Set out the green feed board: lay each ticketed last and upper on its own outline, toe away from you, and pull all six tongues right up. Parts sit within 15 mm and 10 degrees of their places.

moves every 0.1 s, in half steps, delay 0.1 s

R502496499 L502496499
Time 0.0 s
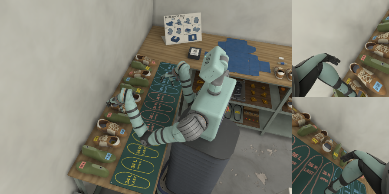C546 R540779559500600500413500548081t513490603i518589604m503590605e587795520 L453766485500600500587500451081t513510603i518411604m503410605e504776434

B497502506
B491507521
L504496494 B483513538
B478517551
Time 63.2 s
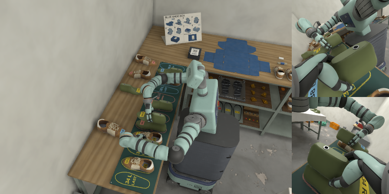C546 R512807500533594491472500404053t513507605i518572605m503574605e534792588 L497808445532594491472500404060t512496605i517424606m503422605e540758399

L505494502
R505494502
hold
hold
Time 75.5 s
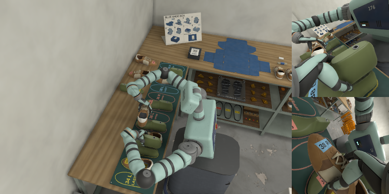C546 R499807515495595470599501485066t513501605i518581606m503579605e536764572 L500808453533594490472500404061t512496605i518424605m503422605e501760368

R544496548502420499500t500507500i499494501 L510492522
R546498547502420499500 L509494520
R546498547502420499500 L509494518
R544498546502420499500 L506494517
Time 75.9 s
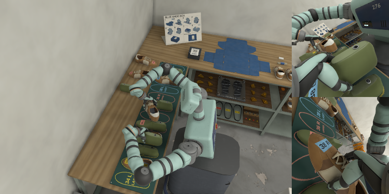C546 R509807526512596473590501543064t513502605i517580606m503578605e539752570 L501808458533594490472500404061t512496605i518424605m503422605e499761371

R544498546502422499500 L505494515
R542498542502428499500t500508500i500495500m500497500 L507494513
R538496535502438499500 L506494511
R528496526502452499500 L505494509
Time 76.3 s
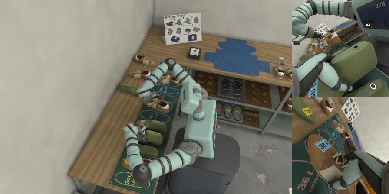C546 R518807536524596484552501585063t513502604i517579606m503577605e545742571 L502808462533594490472500404061t512496605i518424605m503422605e497761374

R519498519502468499500 L505494507
R510498511500484500500
Rt499508500i500494500m500496500
hold
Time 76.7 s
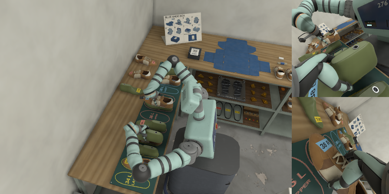C546 R523807540528596492528500596062t513503604i517578606m503577605e549738572 L503808463533594490472500404061t512496605i518424605m503422605e496761375

R504496499502500499500
R504496499
hold
hold
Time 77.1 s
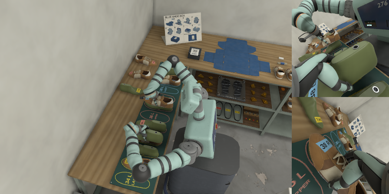C546 R523807540528596492528500596060t512504604i518577605m503576606e549738572 L503808463533594490472500404061t512496605i518424605m503422605e496761375

Rt501509500i500494501m500496500
R502498499 L502494499
hold
R502496499 Lt505463492m500513498
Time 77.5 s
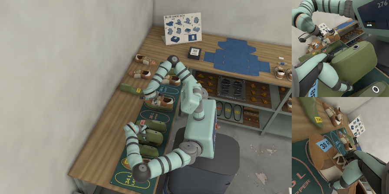C546 R523807540528596492528500596059t513504604i518576606m503575606e549738572 L502808463533594490472500404061t512496605i518424605m503422605e496761375

hold
hold
hold
B500496500
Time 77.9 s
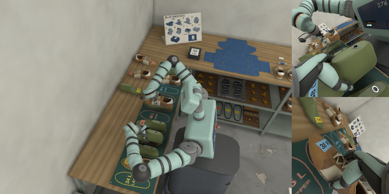C546 R522807540528596492528500596058t513505604i518576606m503574606e549738572 L502808463533594490472500404061t514496605i518424605m503423605e496761375

Lt502463493i499525498m501512499 B500490500
L501492504498500501500 B500482500
R505498507498500501500 L503492508 B500474500
Lt502461492i500527497m501513499 B500467500
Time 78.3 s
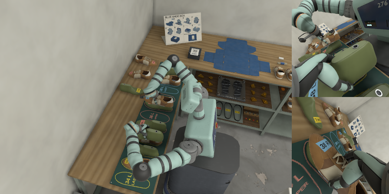C546 R523807543528596493528499596057t513505604i518576606m503574606e550738576 L503808466533594491472500404061t514496605i517424606m503422605e497761379

Lt502459490i500528496m501514498 B500461500
B500455500
Lt503460491 B500450500
Lt503461492i499527497 B500445500
